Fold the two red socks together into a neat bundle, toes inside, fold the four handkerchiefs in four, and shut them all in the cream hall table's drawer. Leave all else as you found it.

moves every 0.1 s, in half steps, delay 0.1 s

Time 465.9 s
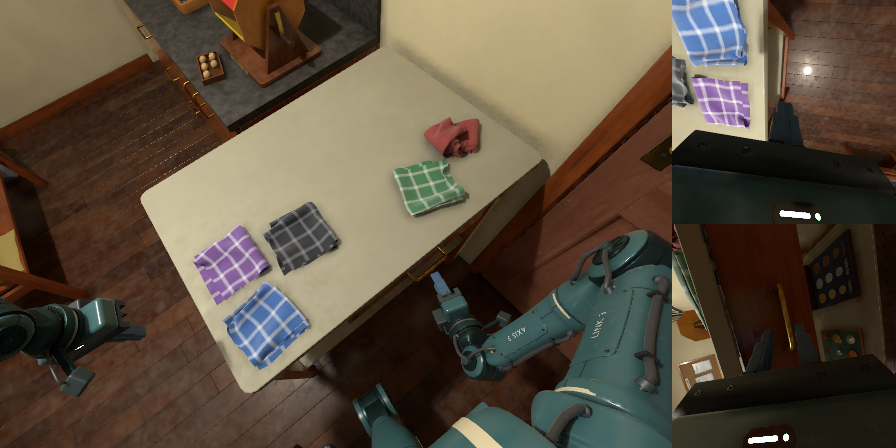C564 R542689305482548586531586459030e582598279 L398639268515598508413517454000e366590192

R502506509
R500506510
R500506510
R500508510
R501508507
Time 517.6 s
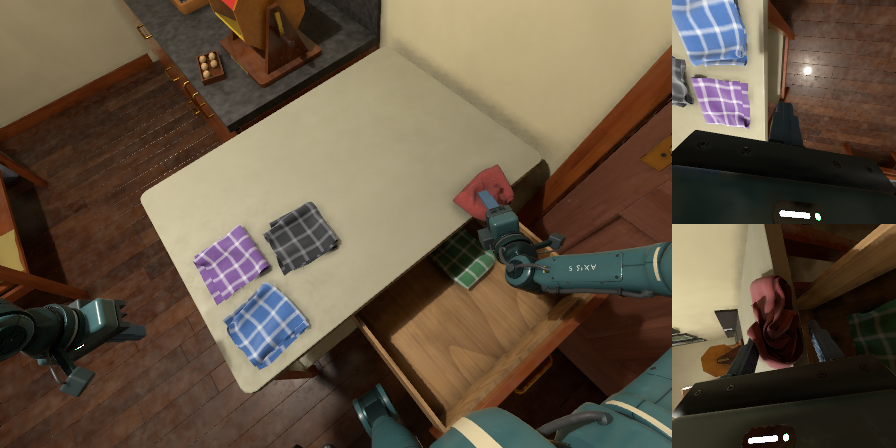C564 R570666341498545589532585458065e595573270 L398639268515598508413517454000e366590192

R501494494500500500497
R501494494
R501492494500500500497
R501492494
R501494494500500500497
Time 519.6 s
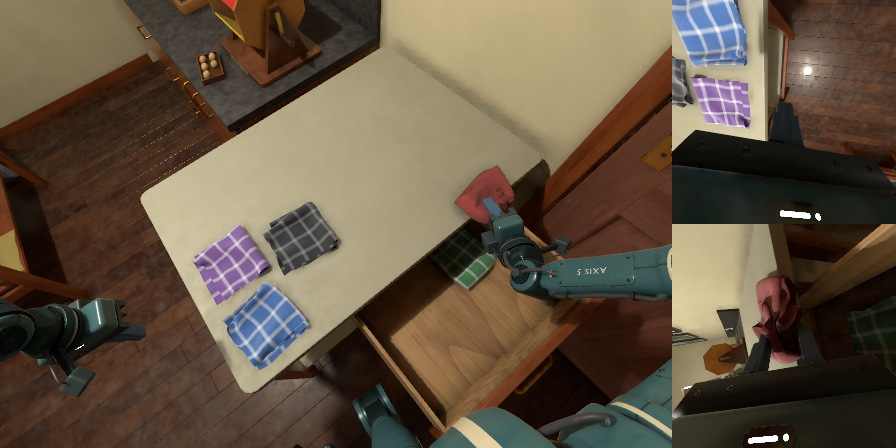C564 R570663338498545589532585458036e595570269 L398639268515598508413517454000e366590192

R500500500500500500497
hold
R500500500500500500497
hold
R500500500500500500497
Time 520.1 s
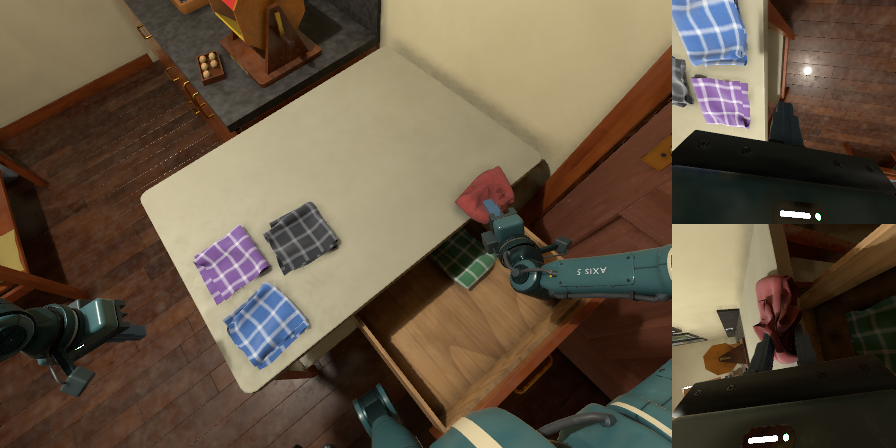C564 R570663338498545589532585458027e595570269 L398639268515598508413517454000e366590192

hold
R500500500500500500497
hold
R500500500500500500497
hold
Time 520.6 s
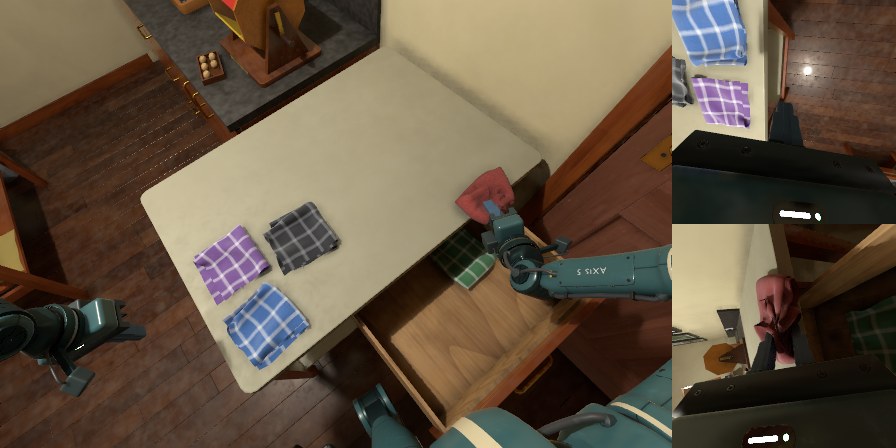C564 R570663338498545589532585458022e595570269 L398639268515598508413517454000e366590192

R500500500500500500497
hold
R500502500500500500497
hold
hold
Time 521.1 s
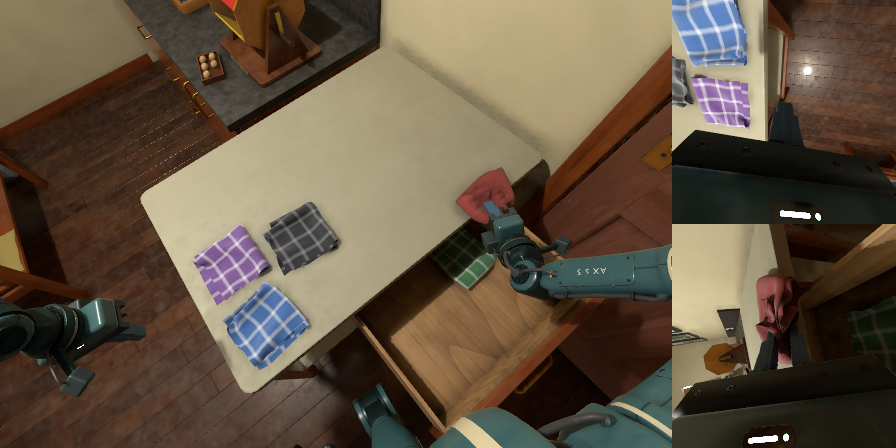C564 R570663338498545589532585458017e595570269 L398639268515598508413517454000e366590192

hold
hold
R503482490
R504466479
R506462472
R505470468
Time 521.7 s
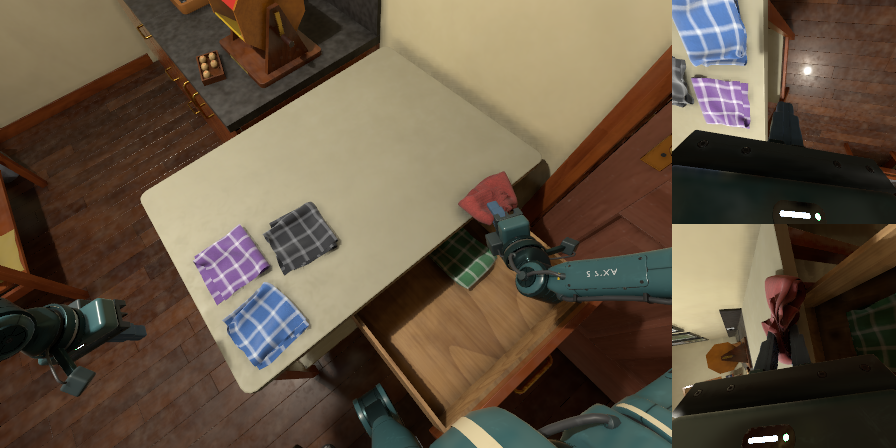C564 R571658335498545589532585458017e596566268 L398639268515598508413517454000e366590192

R505476464
R505478458
R504480456
R504484456
R498494458
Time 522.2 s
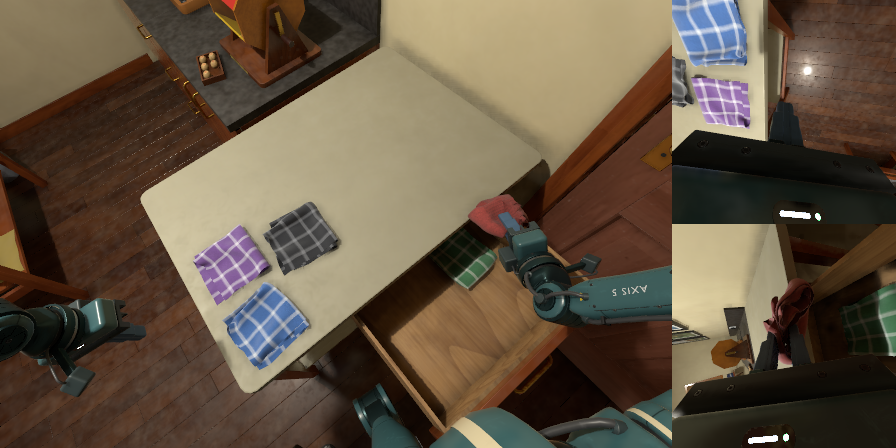C564 R572652324498545589532585458017e596557266 L398638268515598508413517454000e366590192

R492506461
R488516459
R485520461
R482522461
R483522462
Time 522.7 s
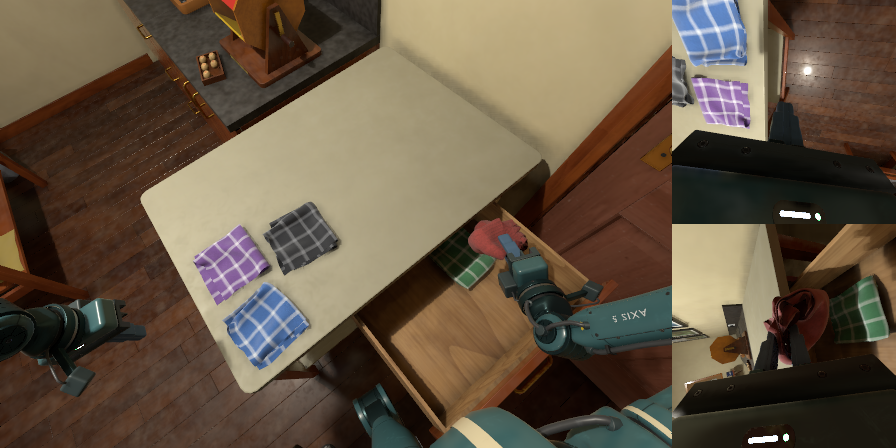C564 R570655313498545589532585458017e596558267 L398638268515598508413517454000e366590192

R481526466498498501500
R480528475
R486518485
hold
hold
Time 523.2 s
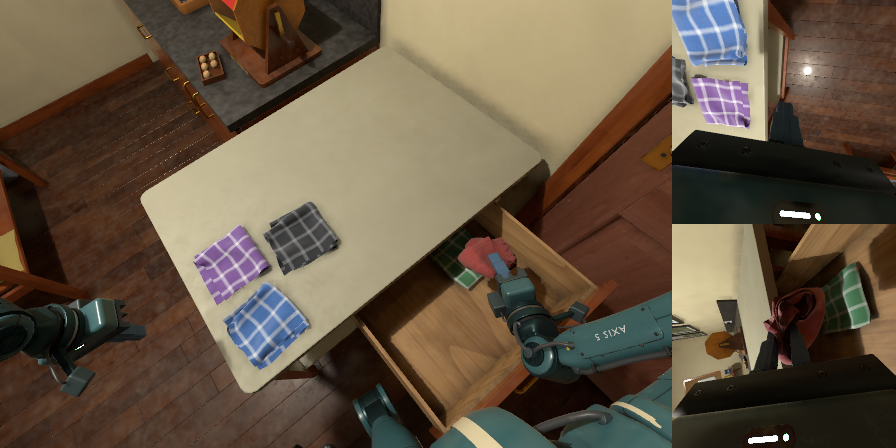C564 R566660306497546589532585457017e596567268 L398639268515598508413517454000e366590192

hold
hold
hold
hold
hold
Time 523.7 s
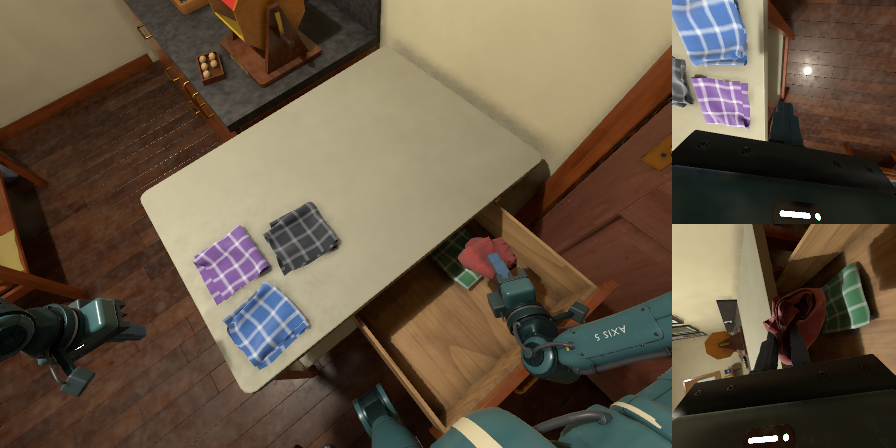C564 R566660306497546589532585457017e596567268 L398639268515598508413517454000e366590192

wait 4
R492510496500498500500
R481520492
R477524490498498501500
R477522490498498501500
R477522490498498501500
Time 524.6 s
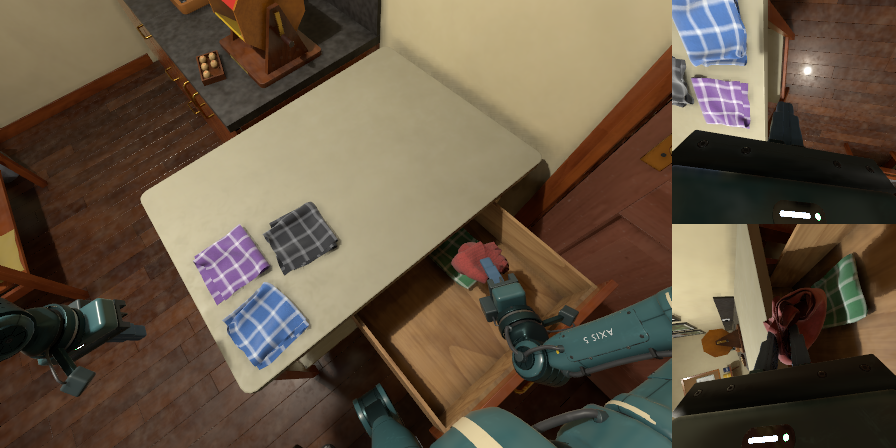C564 R562664305495547588532584457017e596571269 L398639268515598508413517454000e366590192

R477522490
R477522490498498501500
R477524490
R477522493497498500500
R476522496
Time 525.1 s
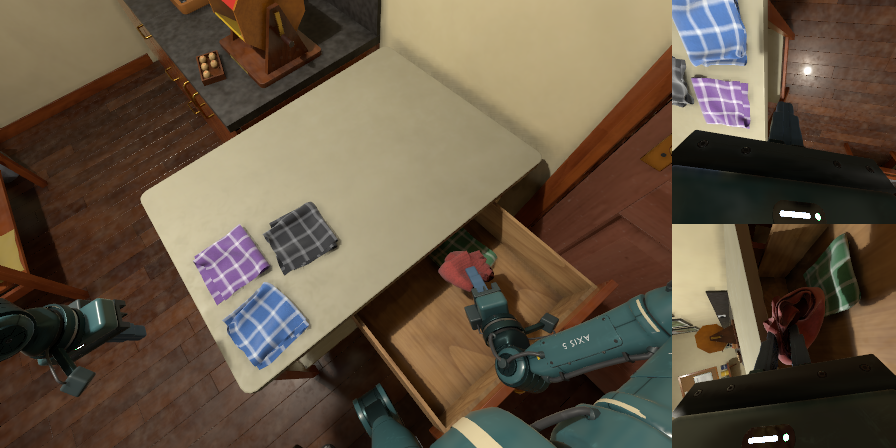C564 R556671302493548588532584457017e595580270 L398639268515598508413517454000e366590192

R474520500498498501500
R473518501498496501500
R472518504
R474520505498498501500
R472520506497498500500
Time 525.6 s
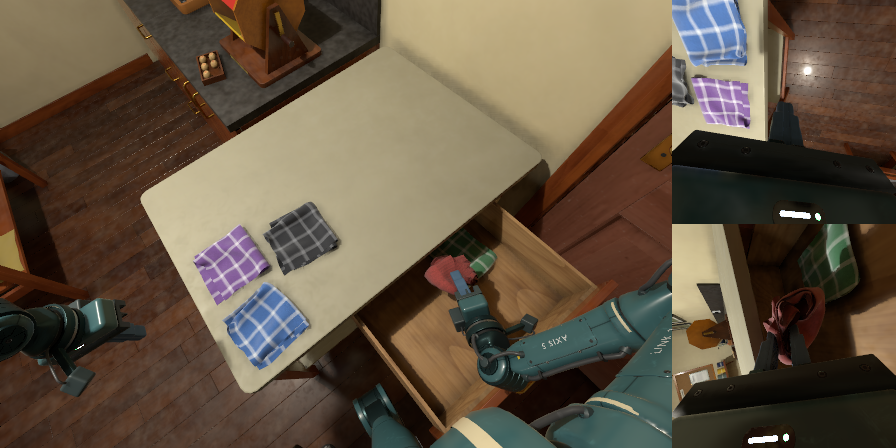C564 R549676302491549587533583456017e593587270 L398638268515598508413517454000e366590192

R472518506497498500500
R473514511
R475512514498498501500
R475512517497498500500
R475512517497498500500
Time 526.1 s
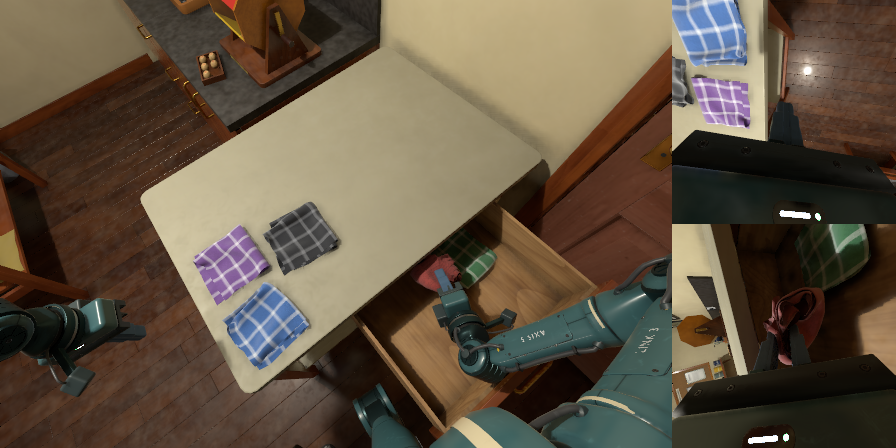C564 R541680305490551585534583455017e591593271 L398639268515598508413517454000e366590192

R475514514
R476514508
R485510504
hold
hold
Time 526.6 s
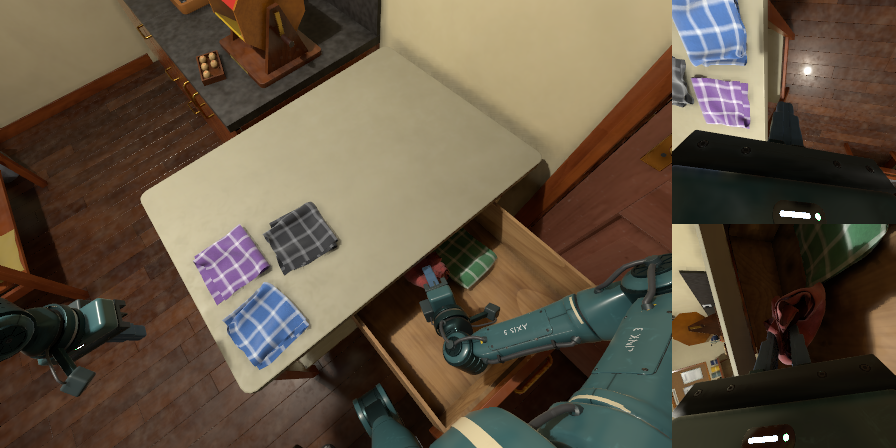C564 R536684308489552585534582454017e589598272 L398639268515598508413517454000e366590192

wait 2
R490510497497498500500
R481520495
R475522494497498500500
R477522493
R481524489
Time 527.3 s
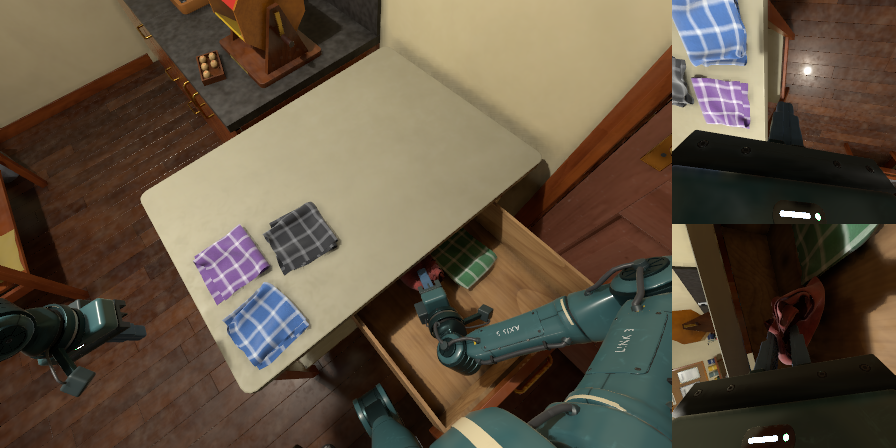C564 R533687307488553584535581453017e587601272 L398639268515598508413517453000e366590192

R486528485497500500500
R489528483496500498500e484522502
R488526481498500497500
R488524484498500497500
R488526481496500498500
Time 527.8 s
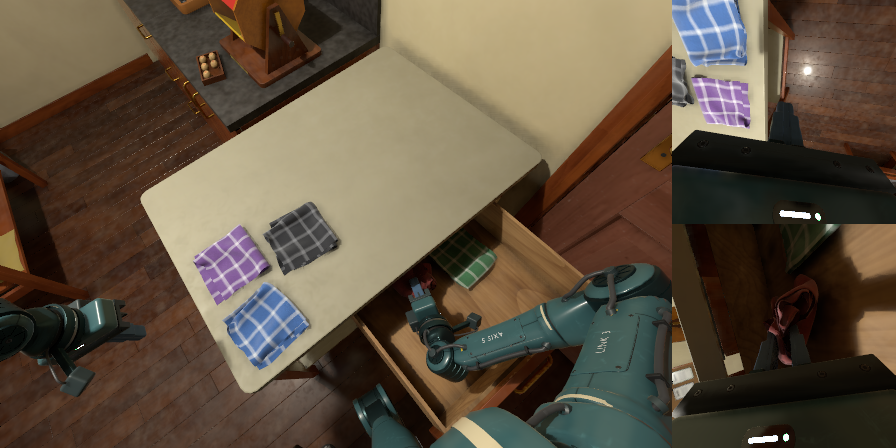C564 R529694303489555583536580452017e583608272 L398638268515598508413517454000e366590192

R491526482496500498500
R492526481496500498500
R492528481498500497500
R494526482498500497500
R496516488
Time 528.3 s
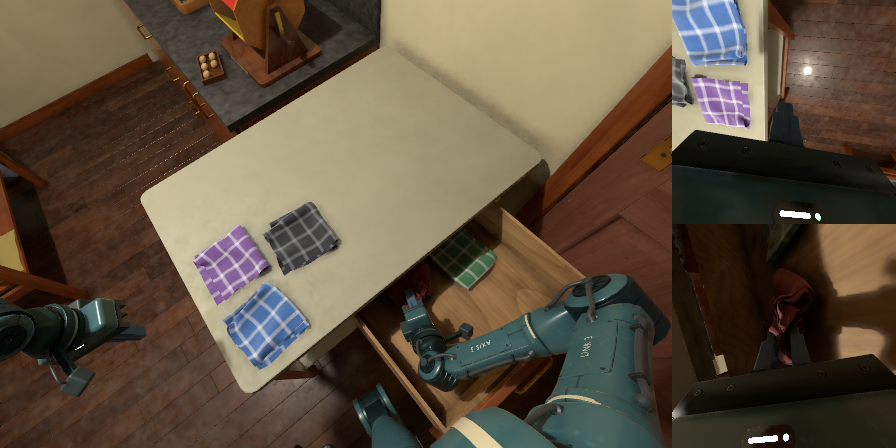C564 R526701298490558581538577449017e580614270 L398639268515598508413517453000e366590192

hold
R500500500
hold
hold
R498494504500500500512
R495490506500500500525
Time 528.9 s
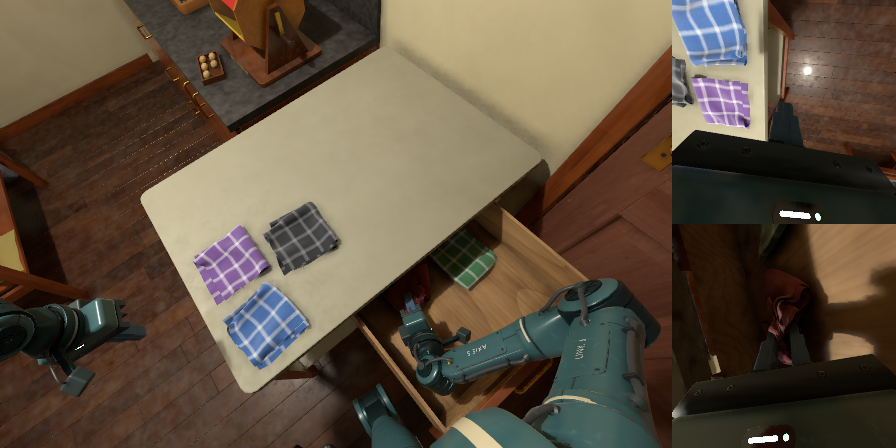C564 R526703297491559581539577449017e579616269 L398639268515598508413517454000e366590192

R493490508
R493492508500500500523
R495492509
R496492508500500500515
R496494505
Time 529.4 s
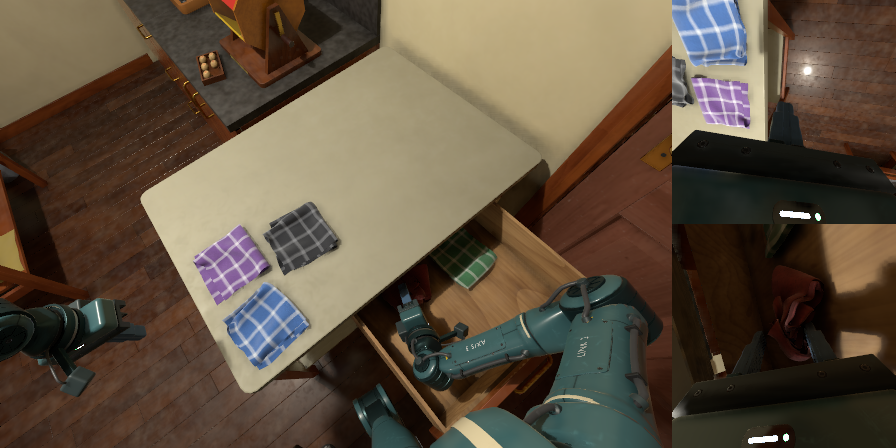C564 R524700299491558581539577449059e579615270 L398639268515598508413517454000e366590192

R496496505
hold
hold
hold
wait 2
R506500482499500498500
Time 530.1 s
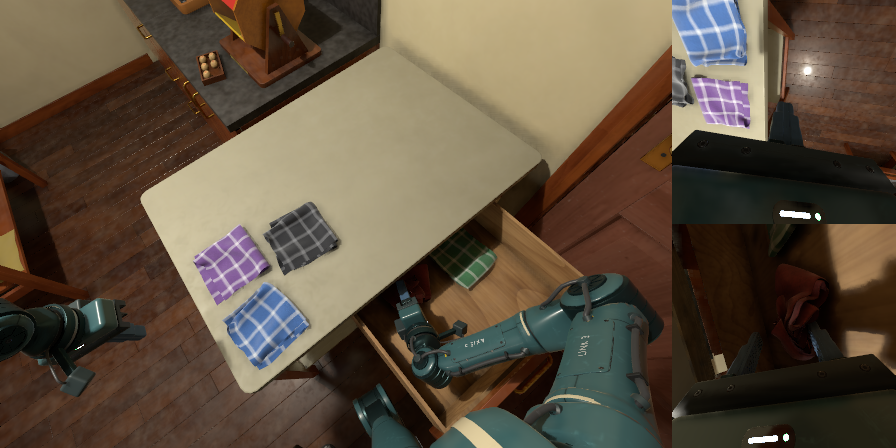C564 R524700300491558581539577449064e579614271 L398639268515598508413517454000e366590192

R513500462496500498503
R517500454495500496500
R518500458492500493500
R517490466489500493500
R514476476489500493500
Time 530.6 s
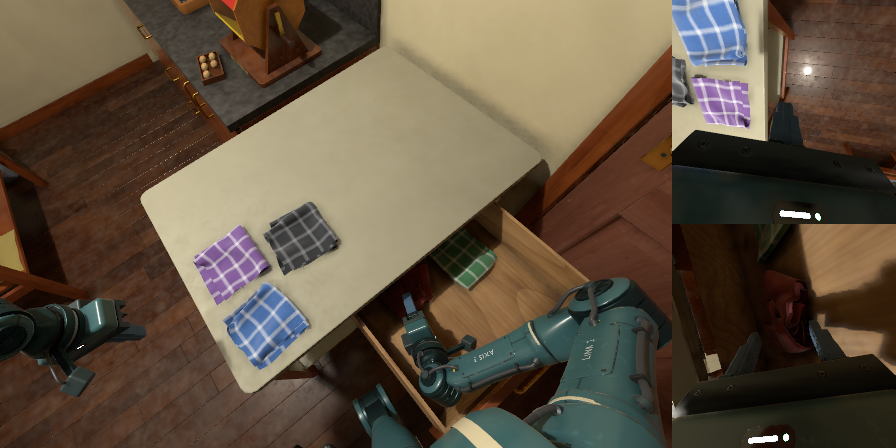C564 R528700290493563577542572445067e581614269 L398639268515598508413517454000e366590192

R515466483489500493500
R514464492488500494497
R512462503486502495500
R512460509484502495500
R512460509484502495497
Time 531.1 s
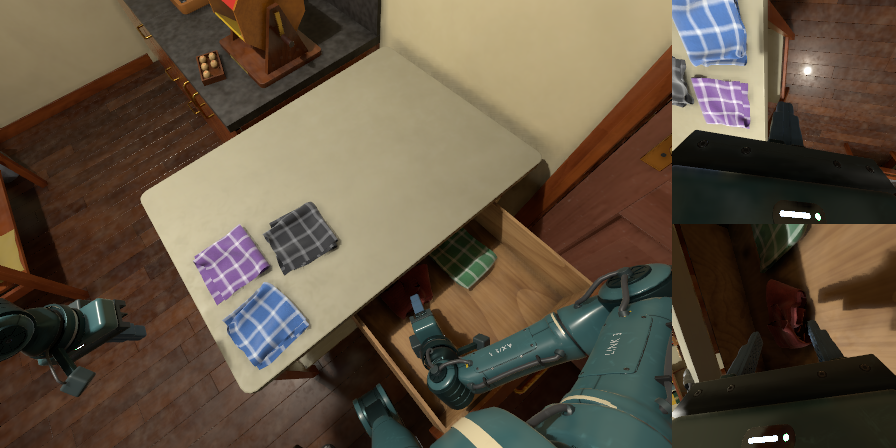C564 R531690288497572570545563437064e586605271 L398639268515598508413517453000e366590192

R509464508485502497500
R505478506
R502492503497500500500
hold
hold
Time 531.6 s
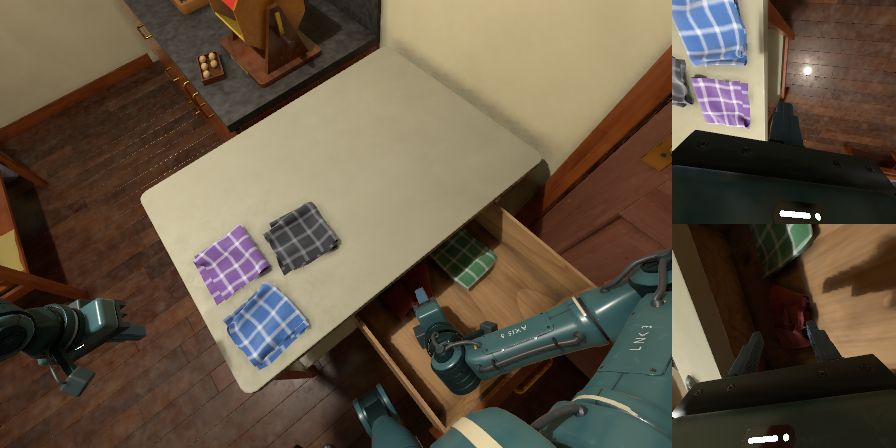C564 R533684289500578563546556431061e589595273 L398639268515598508413517454000e366590192

R512472509498492497497
R525444519495484494500
R531432524492480493497
R525434526492478493500
R506446531490474490497
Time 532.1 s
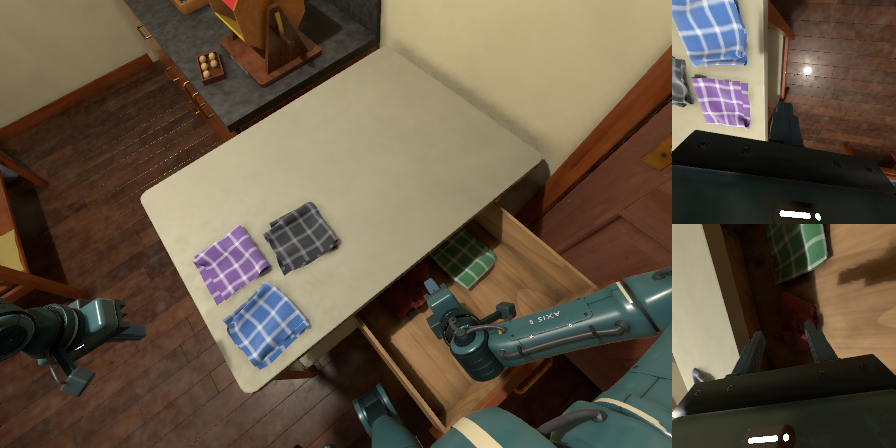C564 R538672293496581559556551434056e594580271 L398638268515598508413517454000e366590192

R485460539489472489500
R475466542487470487497
R474466541487470487500
R474464541487470487497
R472466539487470487500
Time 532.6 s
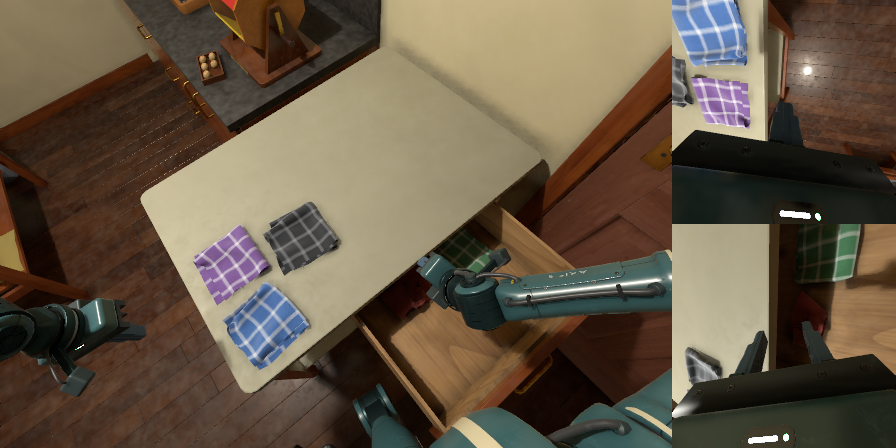C564 R534661303491587548577537447047e596566268 L398639268515598508413517453000e366590192

R468470537487470487500
R460478534487470490500
R451486531488468491500
R442494527490468490497
R440496527490468490500
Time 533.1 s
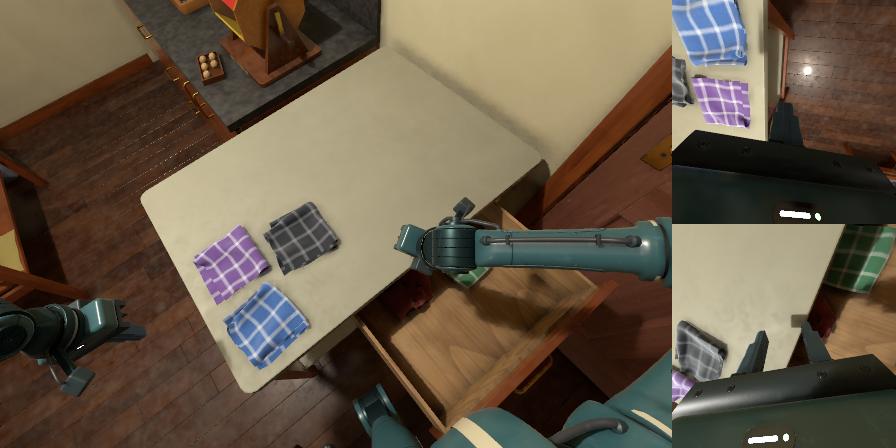C564 R523655313489593535592523468044e594571271 L398638268515598508413517454000e366590192

R441496525491468492500
R441496525491468492500
R442496527493468491500e451554538
R441496528493468491500e445546540
R440496527491466492500
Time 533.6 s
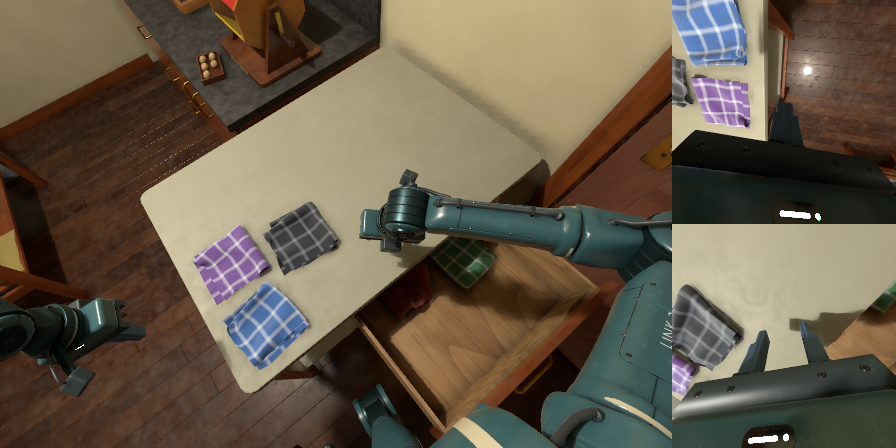C564 R506654320488597523599513495044e584589281 L398638268515598508413517453000e366590192

R441498525490468490500
R442500527490468490500
R443506524489468493500
R443514521489468493500
R443516521489468493500
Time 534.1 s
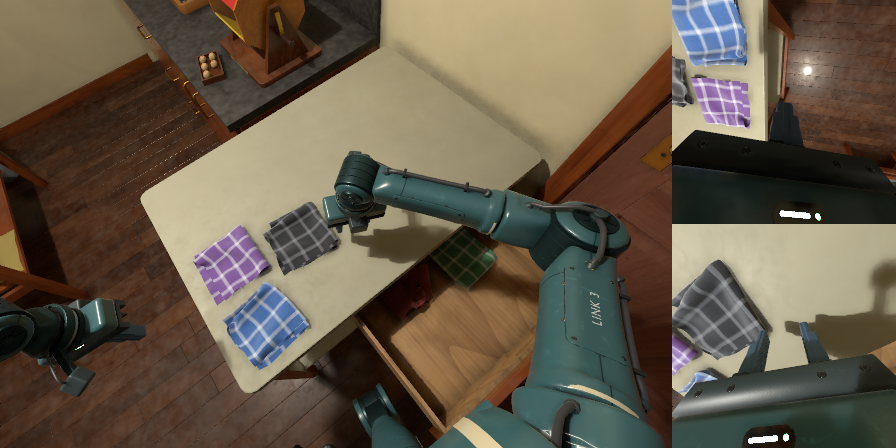C564 R491654326491599510597506525044e566599290 L398639268515598508413517453000e366590192

R443516521489468493500
R446516522489468493500
R450516521491472495500
R469510512495482496500
hold
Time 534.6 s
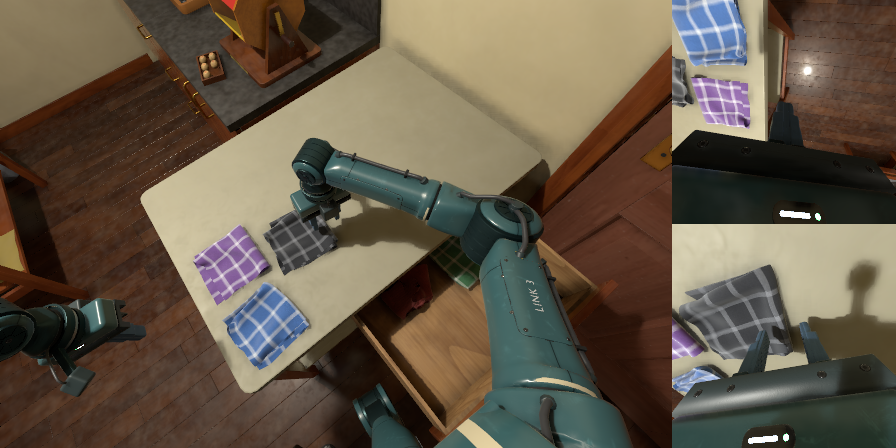C564 R476659332497600498586504550044e545603296 L398639268515598508413517453000e366590192

hold
hold
R497520500
R496536498
R496528498
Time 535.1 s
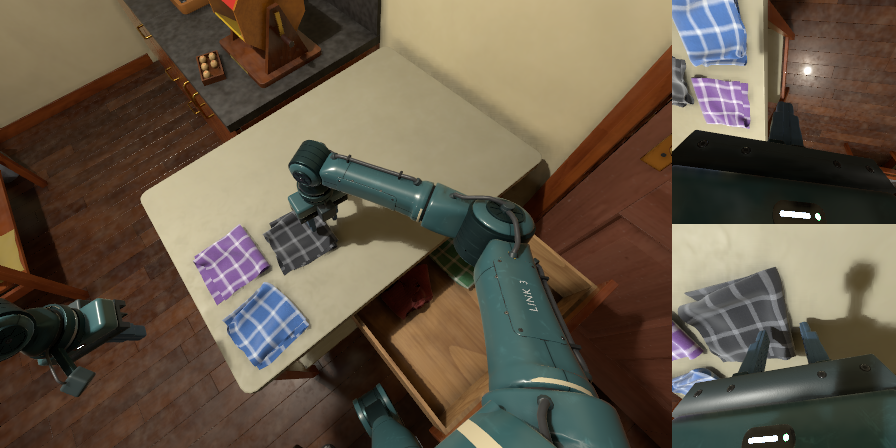C564 R476662332497600498586504551044e543604296 L398638268515598508413517454000e366590192

hold
hold
hold
R500502500
R500504500
R500508500
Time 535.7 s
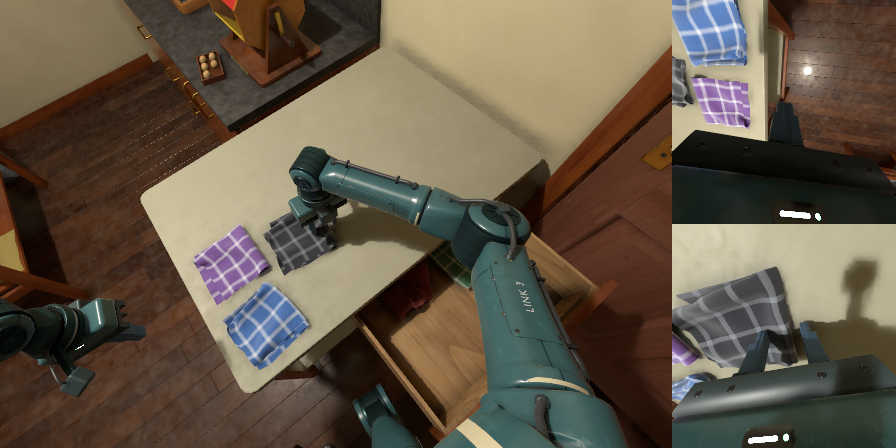C564 R475664332497600498586504551044e542605296 L398639268515598508413517454000e366590192

R500508500
R500508500
R500506500
R499506498
R500508500
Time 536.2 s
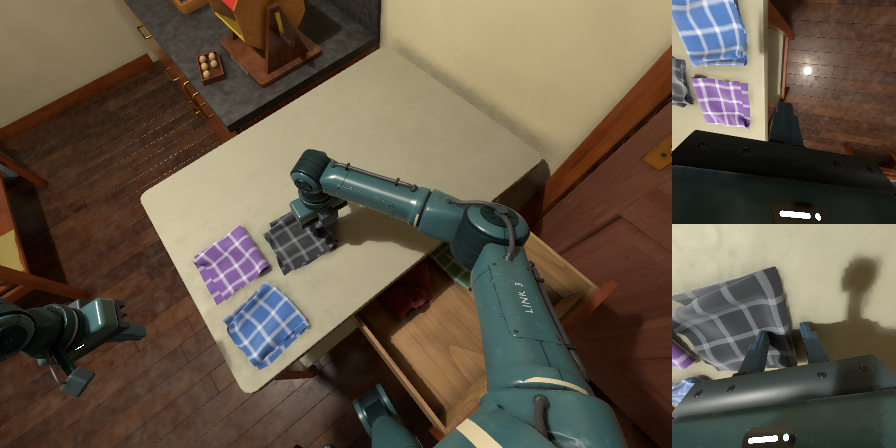C564 R475666332497600498586504551044e542606296 L398639268515598508413517454000e366590192

R500508500
R500500500
hold
hold
hold
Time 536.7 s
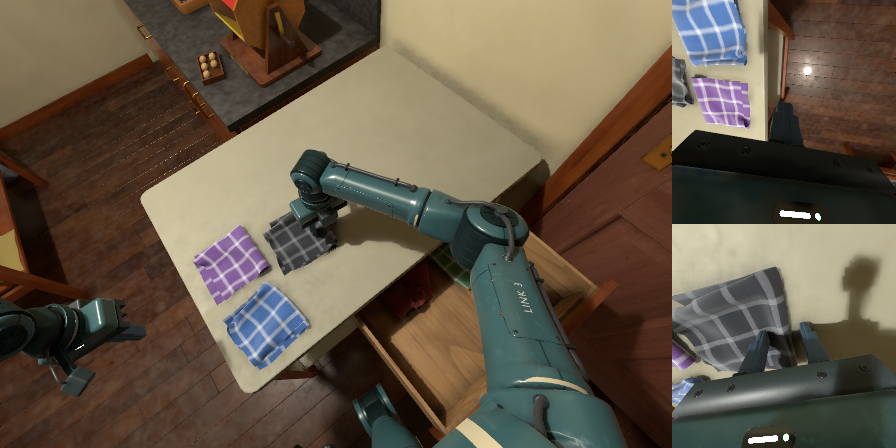C564 R475666332497600498586504551044e542606295 L398639268515598508413517453000e366590192

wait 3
R500504500
R500506500
hold
R500506500500500500497
R499508498
R496508498
R495508496499500498497
R494508495
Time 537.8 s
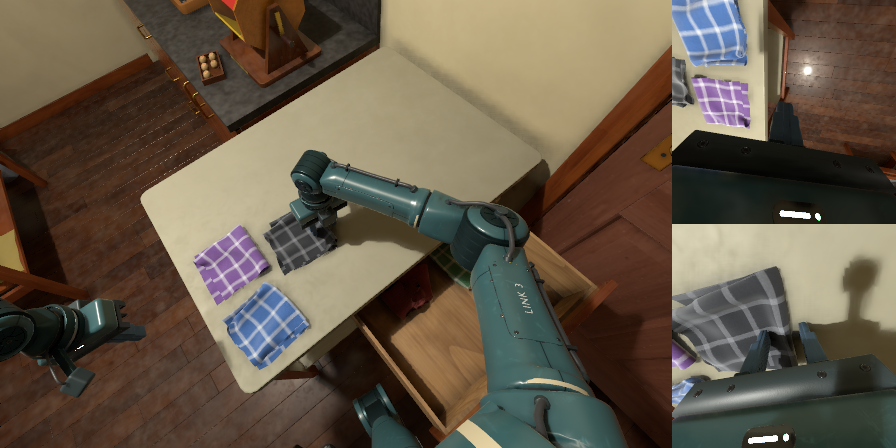C564 R475666332496600498586504551041e542606295 L399638268515598508413517454000e366590192

R496506495500500500497
R496506495
R498508497502500499497
R495508496
R496508495499500498497
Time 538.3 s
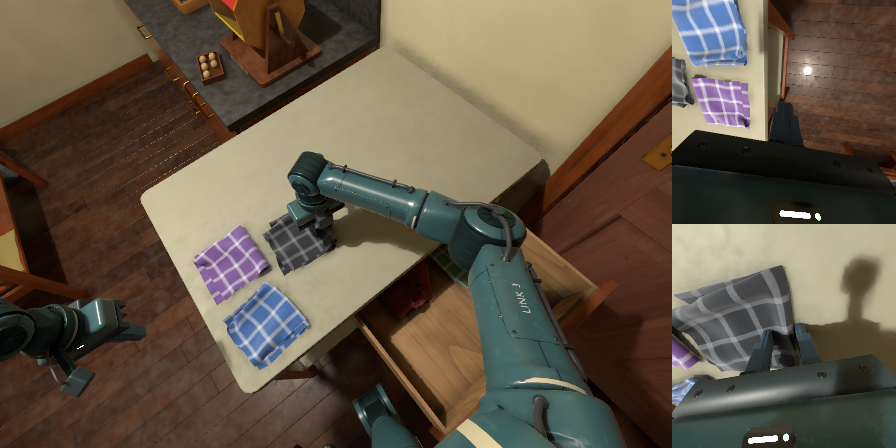C564 R474666331496600499586504551032e541606295 L399638268515598508413517454000e366590192

R496508495
R495508496500500500497
R495508496
R496508495499500498497
R496508495
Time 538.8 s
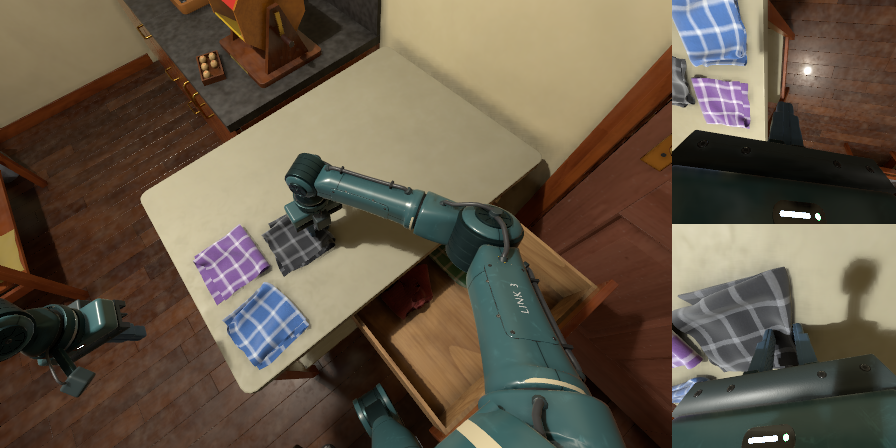C564 R472666330496600499586504551027e540606295 L399638268515598508413517454000e366590192

R496508495499500498497
R496508495
R498508497500500500497
hold
R499508498502500499497
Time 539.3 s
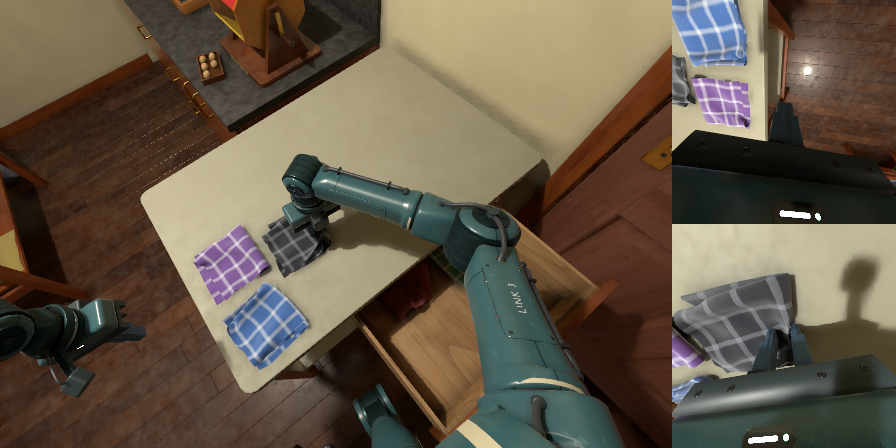C564 R471666329496600498586504551020e540607295 L398638268515598508413517454000e366590192

hold
R502508499499498498497
R502508499
R500508500500500500497
hold
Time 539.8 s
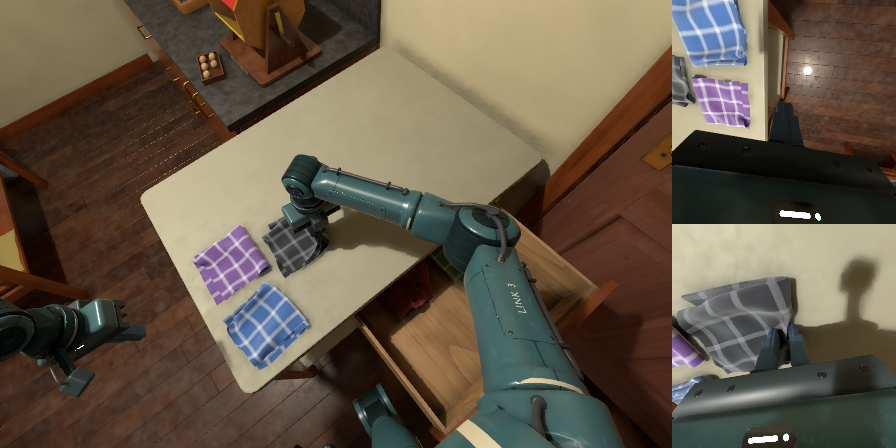C564 R471666329497600498586504551015e539607296 L398638268515598508413517454000e366590192

R502508499499500498497
hold
R503508500500500500497
hold
R500508500500500497497
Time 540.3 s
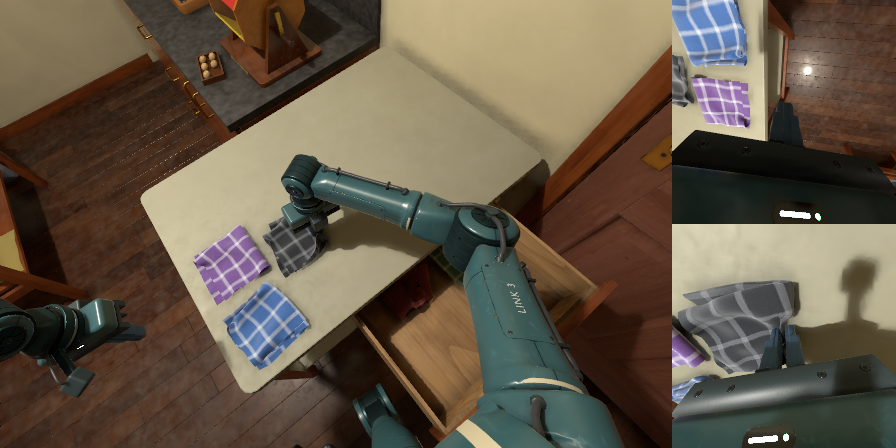C564 R471666329496600498586504551007e540607295 L398638268515598508413517454000e366590192

R500508500500500497500
hold
hold
R502490499495500506500
R502472499491500515500
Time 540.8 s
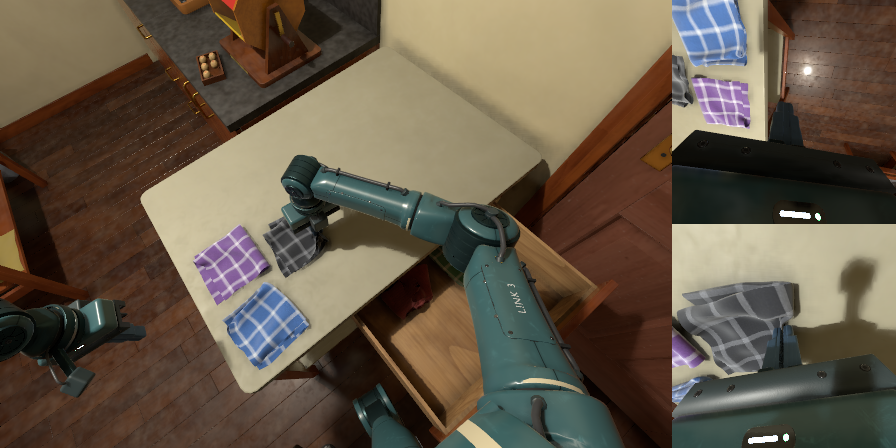C564 R471666329497600499586503551003e539607296 L399638268515598508413517454000e366590192

R499460498492500516500
R498456497493502513500
R496456498491500512500
R497456500493500511500
R499458498495500509500
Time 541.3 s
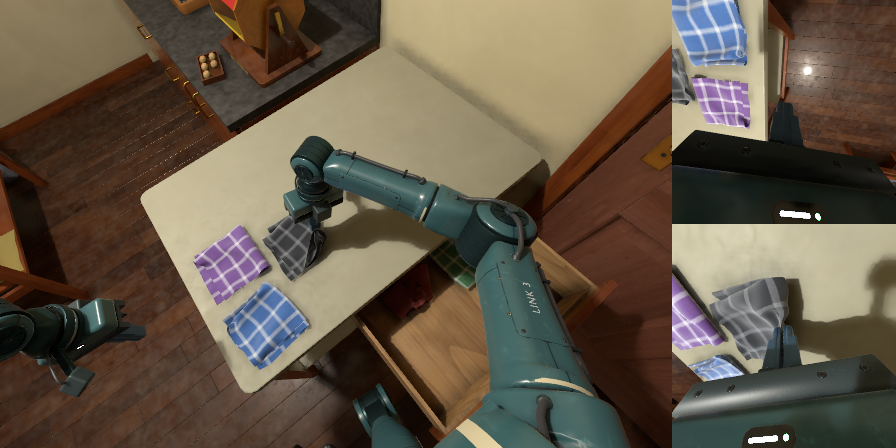C564 R471656329485598491585518550002e544604296 L398638268515598508413517454000e366590192

R500458497495502509500
R502458499
R503460500498502504500
R503458500497502502500
R504458502497502502500
